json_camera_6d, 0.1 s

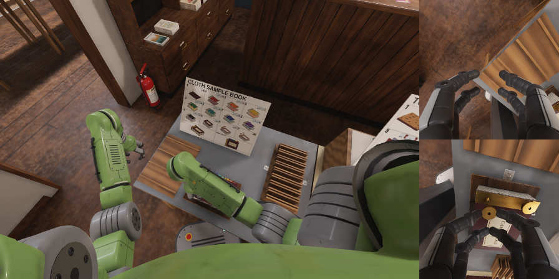R -42 215 754, 17 52 84, 21 -85 49, 22, tips 19 -18 146, 18 19 146, -18 6 146, -18 -6 146. L -335 73 770, -1 49 87, 95 -27 16, 34, tips 18 25 147, 18 -25 147, -18 -25 147, -18 25 146. Base. Head -10 60. Camera 1651, 0 -50 -87
{"right": {"position": [-0.042, 0.215, 0.754], "rotation": [-0.963, -0.088, 0.254, 0.205, -0.850, 0.485], "gripper": 0.022, "thumb": [0.019, -0.018, 0.146], "index": [0.018, 0.019, 0.146], "middle": [-0.018, 0.006, 0.146], "ring": [-0.018, -0.006, 0.146]}, "left": {"position": [-0.335, 0.073, 0.770], "rotation": [-0.316, -0.826, 0.467, 0.949, -0.272, 0.161], "gripper": 0.034, "thumb": [0.018, 0.025, 0.147], "index": [0.018, -0.025, 0.147], "middle": [-0.018, -0.025, 0.147], "ring": [-0.018, 0.025, 0.146]}, "base": [0.000, 0.000, 0.000], "head": [-0.175, 1.046]}

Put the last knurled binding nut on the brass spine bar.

{"right": {"position": [-0.055, 0.213, 0.755], "rotation": [-0.964, -0.090, 0.252, 0.206, -0.850, 0.485], "gripper": 0.006, "thumb": [0.019, -0.014, 0.144], "index": [0.017, 0.014, 0.145], "middle": [-0.018, 0.001, 0.143], "ring": [-0.018, -0.001, 0.144]}, "left": {"position": [-0.335, 0.073, 0.770], "rotation": [-0.316, -0.826, 0.467, 0.949, -0.272, 0.161], "gripper": 0.034, "thumb": [0.018, 0.025, 0.147], "index": [0.018, -0.025, 0.147], "middle": [-0.018, -0.025, 0.147], "ring": [-0.018, 0.025, 0.147]}, "base": [0.000, 0.000, 0.000], "head": [-0.175, 1.046]}
